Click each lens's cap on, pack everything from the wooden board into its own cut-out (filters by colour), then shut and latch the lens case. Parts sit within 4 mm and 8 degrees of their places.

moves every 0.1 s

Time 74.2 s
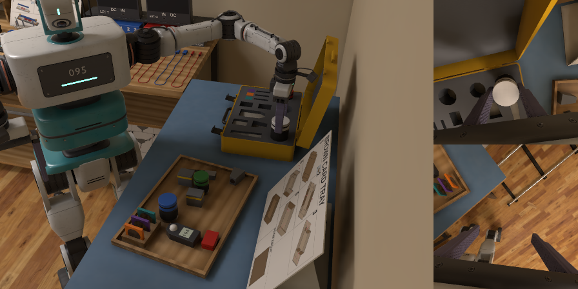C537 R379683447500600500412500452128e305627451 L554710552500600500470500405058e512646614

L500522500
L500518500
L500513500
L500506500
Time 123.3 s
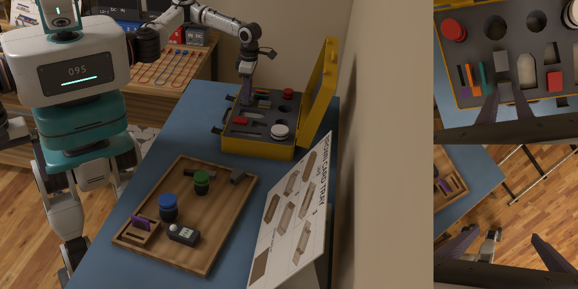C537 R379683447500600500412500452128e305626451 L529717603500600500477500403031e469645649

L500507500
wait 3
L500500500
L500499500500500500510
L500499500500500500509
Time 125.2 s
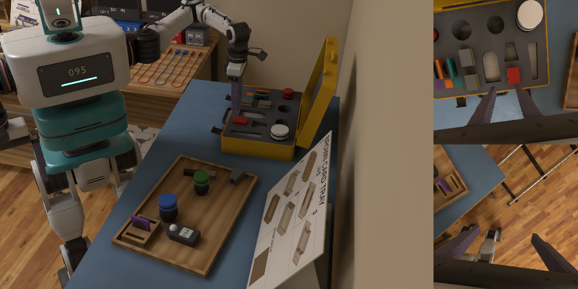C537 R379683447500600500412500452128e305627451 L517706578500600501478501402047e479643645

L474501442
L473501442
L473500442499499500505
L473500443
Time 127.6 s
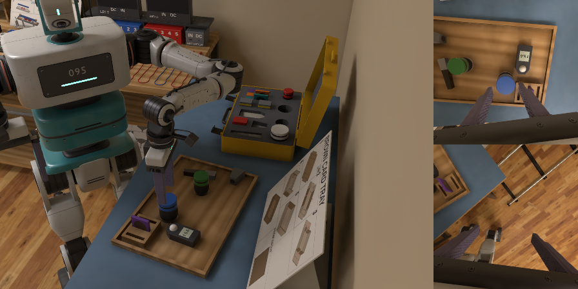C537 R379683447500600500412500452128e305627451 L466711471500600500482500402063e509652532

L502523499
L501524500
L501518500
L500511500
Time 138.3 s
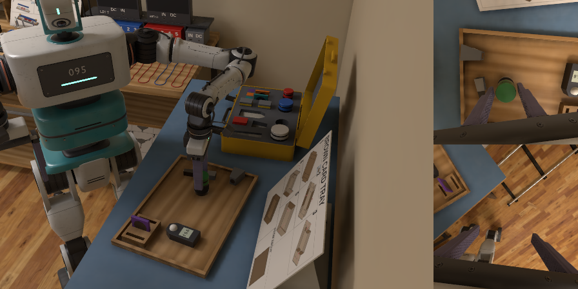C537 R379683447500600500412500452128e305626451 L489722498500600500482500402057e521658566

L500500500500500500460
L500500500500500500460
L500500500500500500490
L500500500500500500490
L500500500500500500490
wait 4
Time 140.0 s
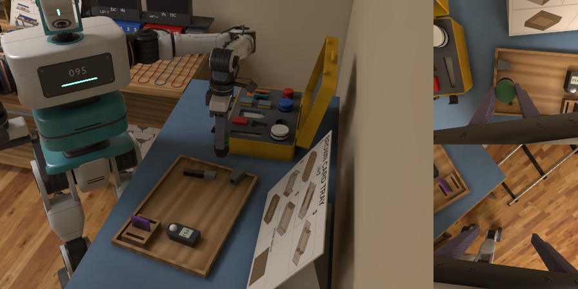C537 R379683447500600500412500452128e305627451 L505698514500600499482499402045e521648585

L541499545
L542500545
L542500545
L542499546
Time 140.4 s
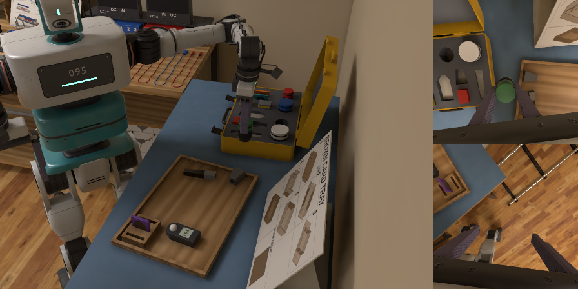C537 R379683447500600500412500452128e305627451 L526698536500600499482499402045e515647607

L542499545
L542500545
L542500545
L542499545
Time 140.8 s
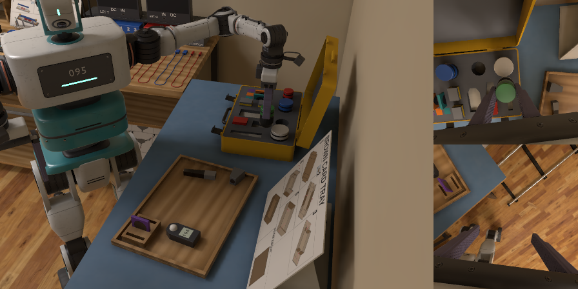C537 R379683447500600500412500452128e305627451 L545698557499600500482499402045e508645620

L542502545
L539507541e494501509
L526516528e497502504
L513523513
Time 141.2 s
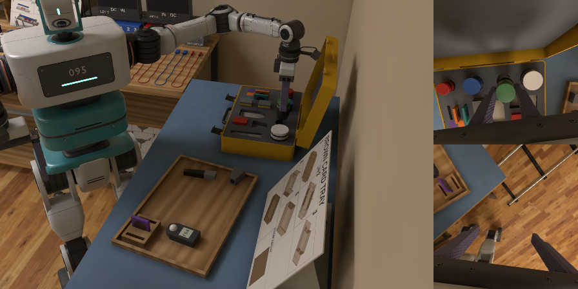C537 R379683447500600500412500452128e305627451 L559703572499600500482500402045e505645624

L505517504
hold
hold
hold
L498504500
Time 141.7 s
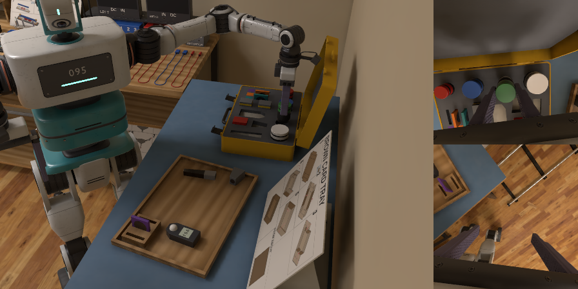C537 R379683447500600500412500452128e305627451 L559706573500600500482500402045e505645624

L497509500
L498511500
L499512500
L500515499
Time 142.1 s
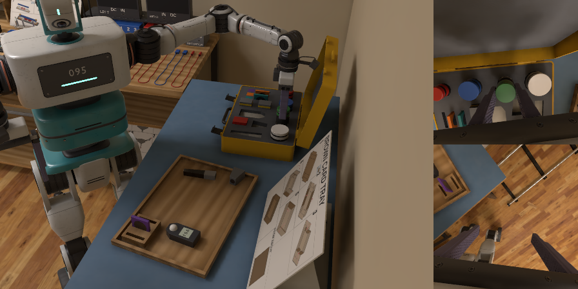C537 R379683447500600500412500452128e305627451 L559710573500600500482500402045e504645625

L500518500
L500515500
L500510500
hold
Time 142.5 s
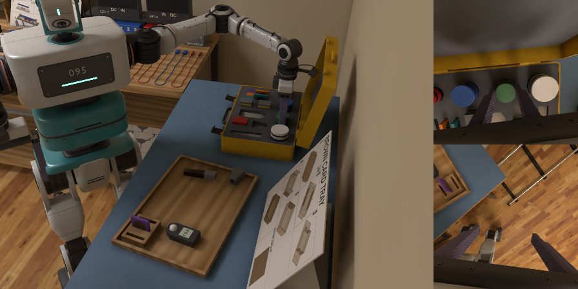C537 R379683447500600500412500452128e305627451 L559717573500600500482500402045e504644624

L499501500
hold
hold
L500500500
hold
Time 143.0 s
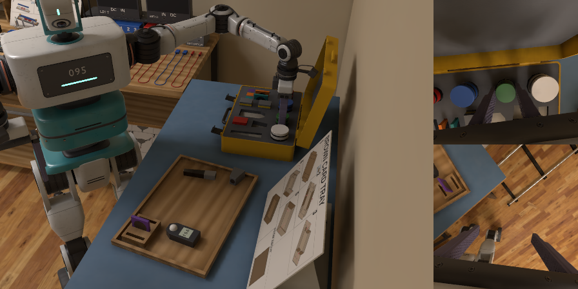C537 R379683447500600500412500452128e305627451 L559717572500600500482500402045e504644625

hold
hold
L500499500
hold
hold
hold
L500500500500500500510
L500500500500500500509
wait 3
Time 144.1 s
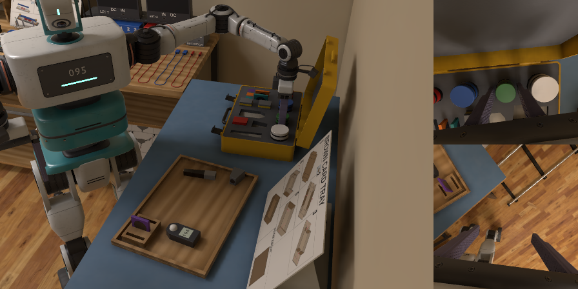C537 R379683447500600500412500452128e305627451 L559717572500600500482500402054e504644624

hold
L500497500
L500483500
L499468499
L495457493500501500500
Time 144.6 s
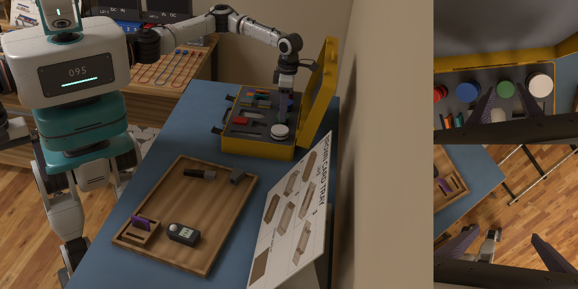C537 R379683447500600500412500452128e305627451 L558710572500600500482500402054e504644625

L489455484500502500500
L479473468500502500500
L470492454500503501500
L466500448501503501500
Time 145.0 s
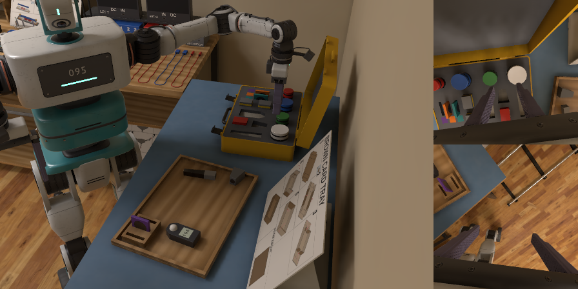C537 R379683447500600500412500452128e305627451 L552698562501600500480500402054e508645620

L466501448500503500500
L465501448500503501500
L465500448500503501500
L466500448499503501500
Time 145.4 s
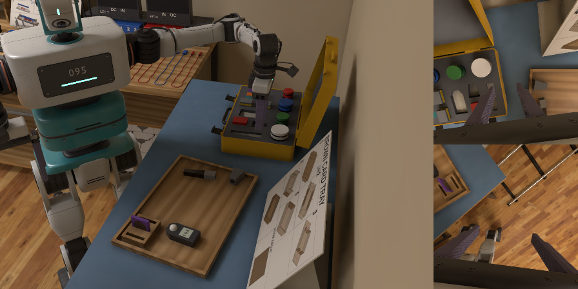C537 R379683447500600500412500452128e305627451 L534698536500600501474501403054e516647606

L466500449499503501500e515505459
L466500449500503500500e513503454
L466501448500503500500e511502450
L466501448
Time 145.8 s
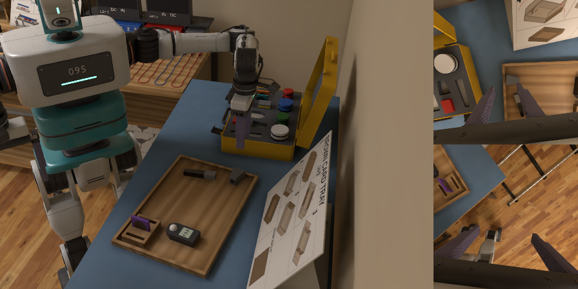C537 R379683447500600500412500452128e305626451 L519698513500600501470501405054e521649585

L466499448499502500500
L466499449499503500500
L466500449499503501500
L466500448499503501500
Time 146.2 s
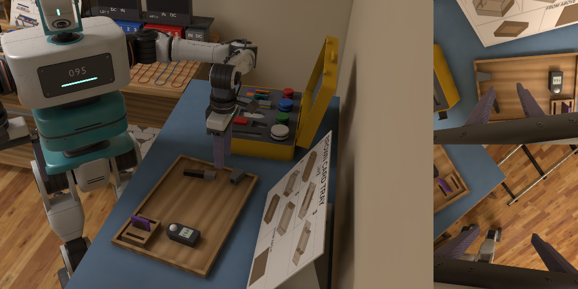C537 R379683447500600500412500452128e305627451 L505698493500600501467501406054e520650560

L465500448499502500500e485491447
Re500500500 L466500448499502500500e481486450
L467500448499503500500e476490452
L466501448499503500500
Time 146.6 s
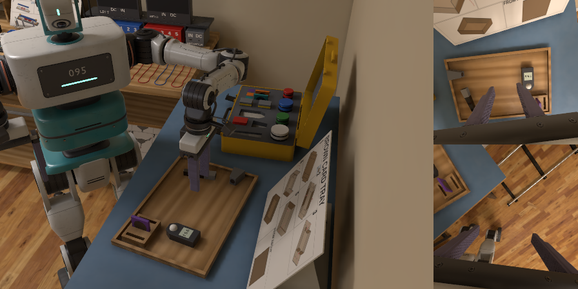C537 R379683447500600500412500452128e305627451 L490698470500600501464501407054e511646536

L469506452499503500503
L479526468
L490545484498502500500
L498546494498502500500
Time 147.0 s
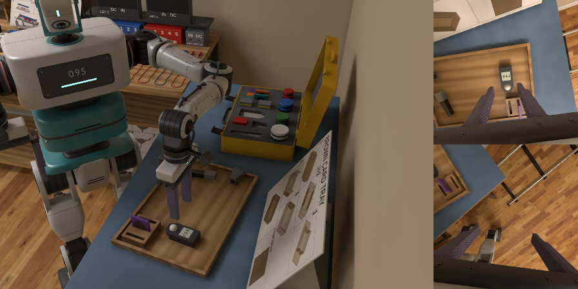C537 R379683447500600500412500452128e305627451 L478705453500600501461501408057e501651522

L501534499499502500500
L501518500e502506504
hold
hold
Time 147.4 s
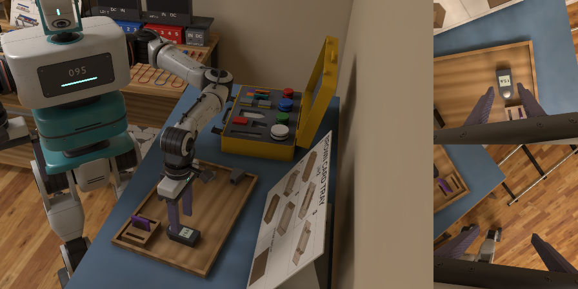C537 R379683447500600500412500452128e305627451 L478718452500600500459500409057e501655523

hold
L501514500
L502527500
L501527501
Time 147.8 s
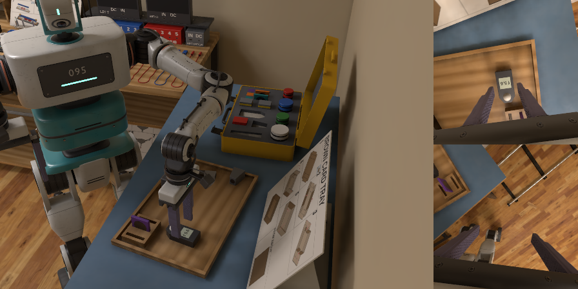C537 R379683447500600500412500452128e305627451 L478724452500600500459500409057e501658523

L500518500
L500509500
L500503500
hold
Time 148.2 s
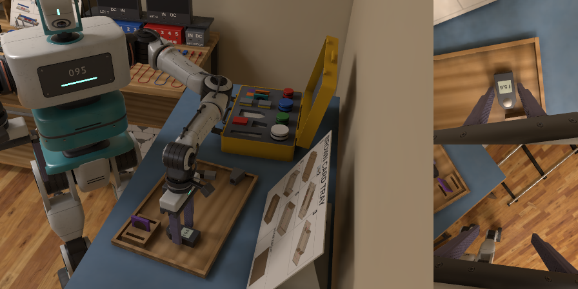C537 R379683447500600500412500452128e305627451 L479729452500600500458500409057e501660524

L500500500500500500460
L500500500500500500460
L500500500500500500460
L500500500500500500460
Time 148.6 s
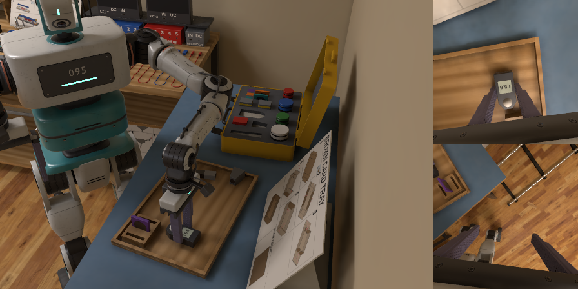C537 R379683447500600500412500452128e305627451 L478729452500600500458500409045e501660524

L500500500500500500490
L500500500500500500490
L500500500500500500490
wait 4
L501483501500506500500
L502465505500513500500
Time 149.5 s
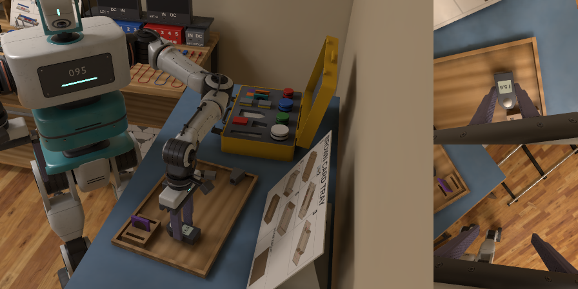C537 R379683447500600500412500452128e305627451 L479724452500600500452500412043e501659524

L507457519500525500500e516479516
L514461535500535500500e525478529
L520475548500536500500
L523491557501534500500
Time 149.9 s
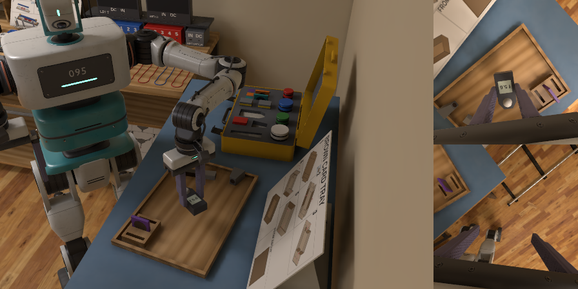C537 R379683447500600500412500452128e305627451 L486710469501600498416500445043e511651536

L524499561502532500500
L524501562502531500500
L523500561501531500500
L523500560501531501500
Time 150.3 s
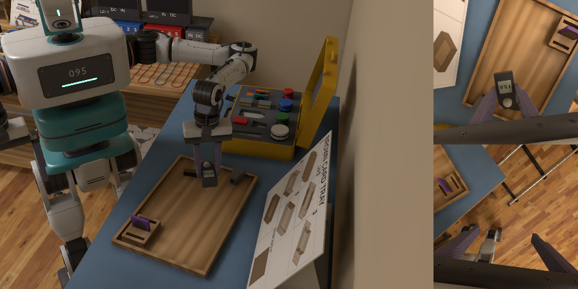C537 R379683447500600500412500452128e305627451 L496710496500600499400500491043e521652563

L524501561502531500500
L524500561501531500500
L524500561501533500500
L524501561501534500500
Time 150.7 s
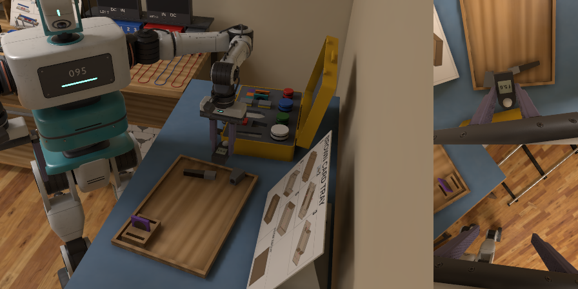C537 R379683447500600500412500452128e305627451 L507710522500600499408500540043e520650593

L524500560501535500500
L523500560501536500500
L523500560501537499500
L524500560501537499500e464492549
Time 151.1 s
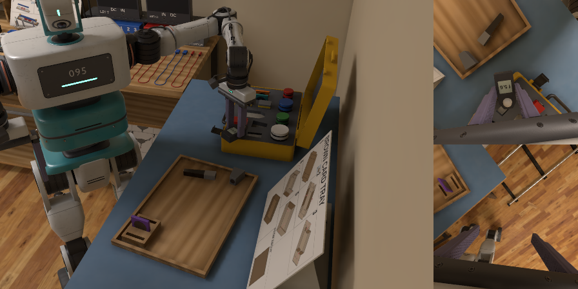C537 R379683447500600500412500452128e305627451 L516710546500600499437500578043e507645621

L524500560501537500500e461495545
L524499559500537500500e461495537
L523499559500537500500e463496530
L522500557501536499500e467499524
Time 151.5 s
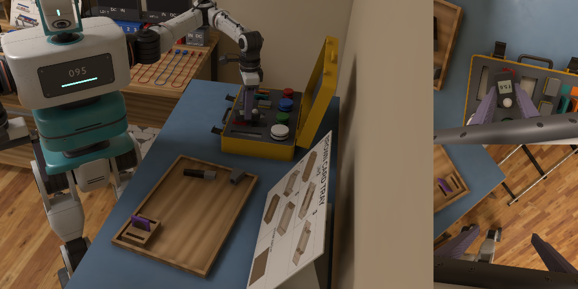C537 R379683447500600500412500452128e305627451 L528710576499600499495501600043e490643638

L518504545501530499500
L513506531501522499500
L507504515501512500500
L502501504500504500500
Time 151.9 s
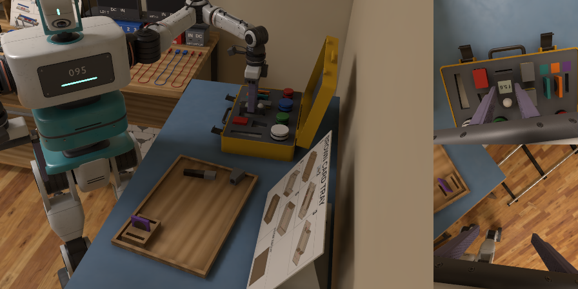C537 R379683447500600500412500452128e305627451 L533712587500600500523500597043e483643643

hold
hold
L499505500
L499510500
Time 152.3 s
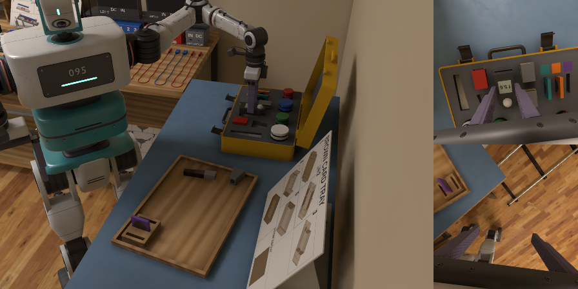C537 R379683447500600500412500452128e305627451 L532714587500600500523500597043e482643643

L500510500
L500509500
L500508500
L500507500
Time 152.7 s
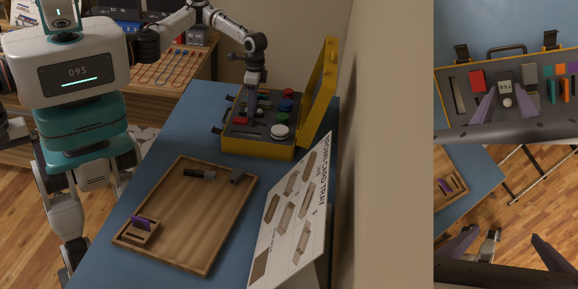C537 R379683447500600500412500452128e305627451 L533718587500600500523500597043e482643643

L500504499
hold
L499502500
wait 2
L500500500
L500499500500500500510
L500499500500500500509
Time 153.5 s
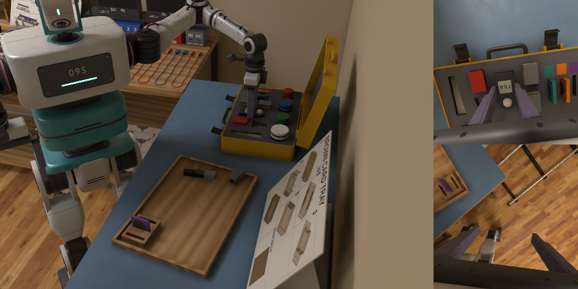C537 R379683447500600500412500452128e305627451 L533718587500600500523500597043e483643643

hold
hold
L500497500
L500483500e500503500
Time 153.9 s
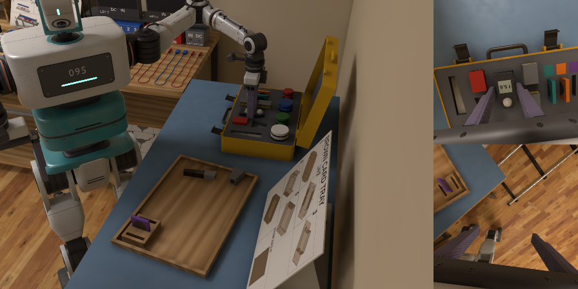C537 R379683447500600500412500452128e305627451 L533718587500600500523500597052e483643643

L498470498500500500497
L490468484
L480473469501499501500
L473485457
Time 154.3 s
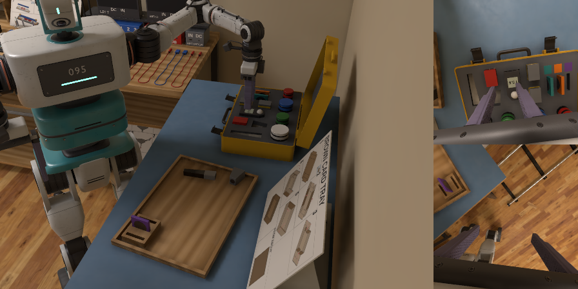C537 R379683447500600500412500452128e305626451 L528705580500600500522500598049e485643641

L469496450500499500495e528503480
L467500448e532505475
L466500447499499501500e536505468
L466501447
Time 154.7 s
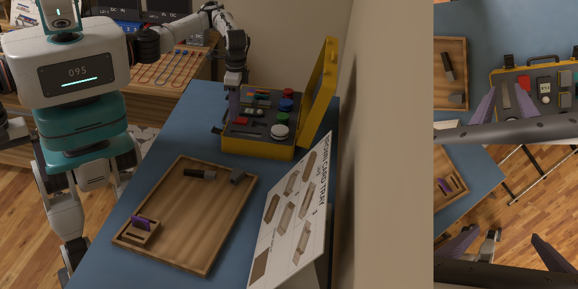C537 R379683447500600500412500452128e305627451 L516703560501600500521499598044e499644630

L467501447500499501495
L467501447
L467500447499499500497
L467500448
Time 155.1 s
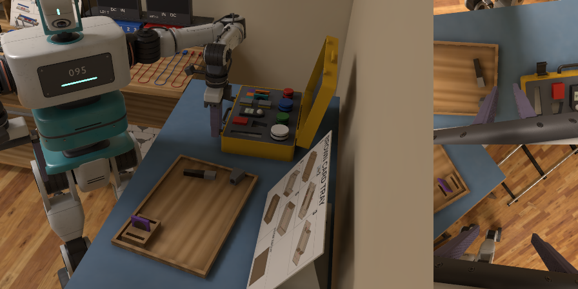C537 R379683447500600500412500452128e305627451 L499704534501600501520499598036e516647605

L468503450499499501500
L476520461
L485538476500499500496
L493541490499499500500e500510490
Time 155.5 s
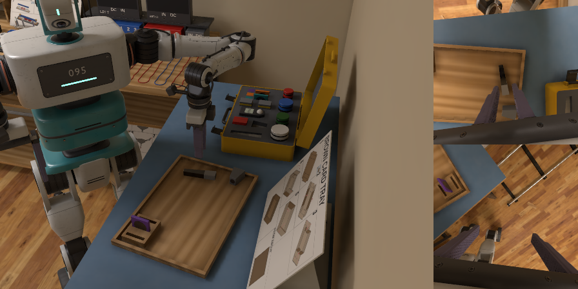C537 R379683447500600500412500452128e305627451 L488712517500600501518499598032e521653582

L498534498
L501519500
hold
hold
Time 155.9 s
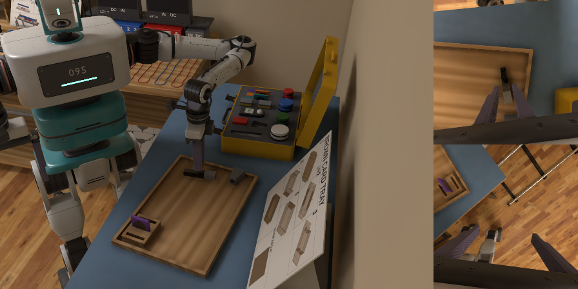C537 R379683447500600500412500452128e305627451 L487722516500600500518500598032e521655583

L500500501
L500502500
L501510500
L502518500
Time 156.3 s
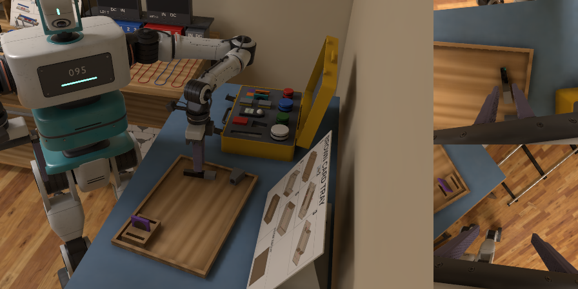C537 R379683447500600500412500452128e305627451 L487722516500600500518500598032e521656583

L502519500
L501514500
hold
L500501500
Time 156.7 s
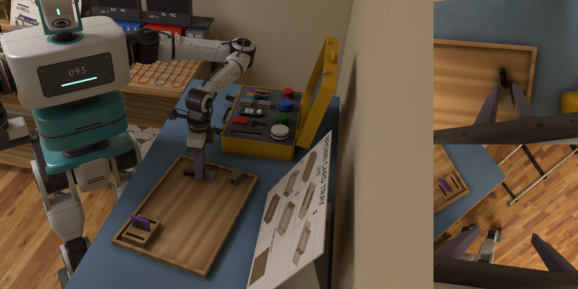C537 R379683447500600500412500452128e305627451 L488729516500600500518500598032e521658583

L500500500
L500500500500500500468
hold
hold
hold
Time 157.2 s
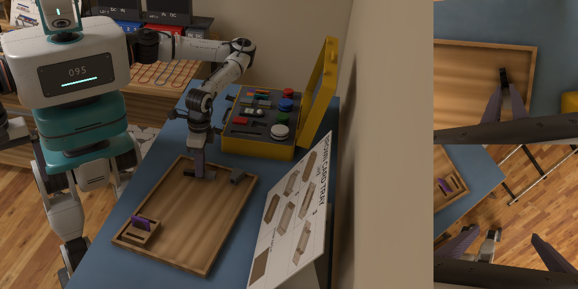C537 R379683447500600500412500452128e305627451 L488729516500600500518500598019e521658583

hold
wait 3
L500485500
L502471502
L513466513
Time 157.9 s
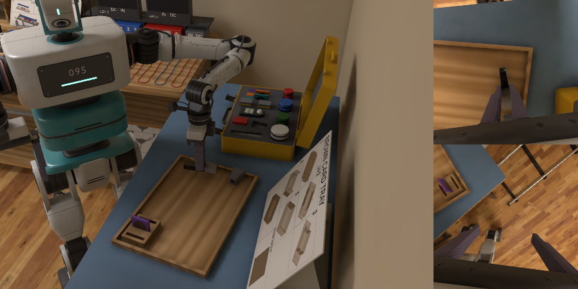C537 R379683447500600500412500452128e305627451 L489721517500600500518500598019e521656584

L525470526500501500500
L533481536500502501500
L538493541
L541498542501501500500
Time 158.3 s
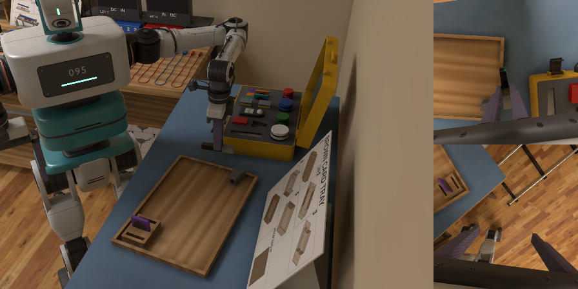C537 R379683447500600500412500452128e305627451 L505714533499600499520501598019e516649605

L541498542501502499500
L540498542e476490540
L539498541500501499500e476494534
L532499533500502500500
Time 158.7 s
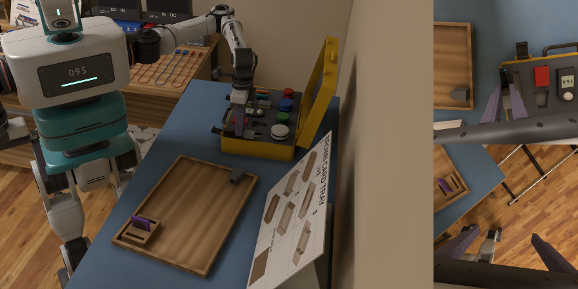C537 R379683447500600500412500452128e305627451 L522713551500600499522501598019e505644623

L523499524
L512500512
L503500503
L500500500
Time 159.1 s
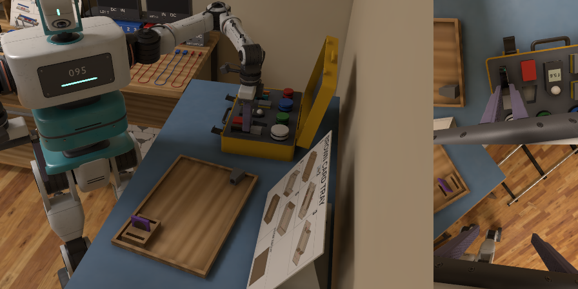C537 R379683447500600500412500452128e305627451 L526713556500600500523500597019e502643627

hold
L500501500
L500505500
L500510500
L500512500
